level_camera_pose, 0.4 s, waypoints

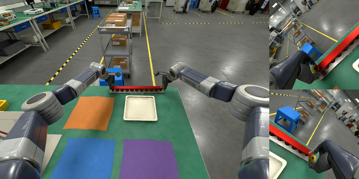R 204 537 605, 0 100 0, 2 0 100, 13, tips 15 27 125, 16 66 125, 7 45 62, -10 43 56, -22 42 51. L -161 552 631, 0 100 0, -17 0 -99, 13, tips 17 -27 124, 15 -66 125, 7 -45 68, -10 -42 60, -21 -41 55. Base. Head 0 43. Camera 610, 0 68 73, 100 0 0
R551634401500600500502500600013t500500500i500500500m500500500r500500500l500500500 L460638408500600500483500401013t500500500i500500500m500500500r500500500l500500500 B500500500 E500500

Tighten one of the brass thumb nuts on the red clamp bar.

R551634401500600500502500600000t501510498i500491498m500499501 L460638408500600500483500401000t495489498i504512497 E501500
